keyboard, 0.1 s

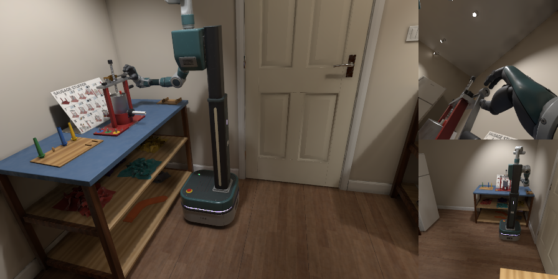R -593 291 1752, -27 0 -96, 5 -100 -1, 34, tips 15 22 124, 24 72 125, 6 71 125, -10 41 59, -22 41 53. Base. Camera 1349, -3 43 90, 100 7 0

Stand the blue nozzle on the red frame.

> w2 z2 ring 0 1 1
